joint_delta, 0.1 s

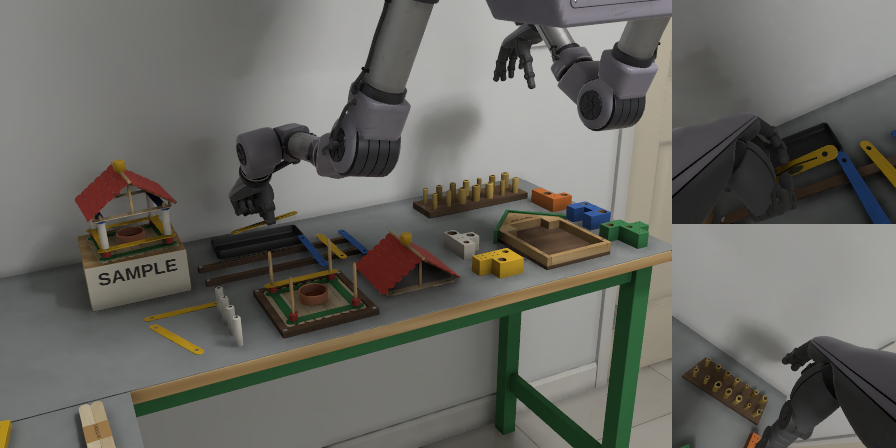R joints 14 -3 117 -3 -94 -1, 511 -259 317, 0 0 -100, 100 0 0, 96, tips 15 -12 123, 26 105 124, 5 106 125, -16 106 122, -40 102 103. L joints 11 12 73 18 -49 6, 538 348 77, 0 -17 -98, -99 -16 3, 5, tips 15 -30 109, 22 -55 110, 5 -45 64, -12 -42 58, -27 -39 53. Torso joints 638. Base. Camera -826 727 628, 86 -34 -37, -39 -92 -5

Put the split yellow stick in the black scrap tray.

R500501500502499501500 L605490329532559443495t501495498i500504497m500500500r500500500l500500500 B500500500
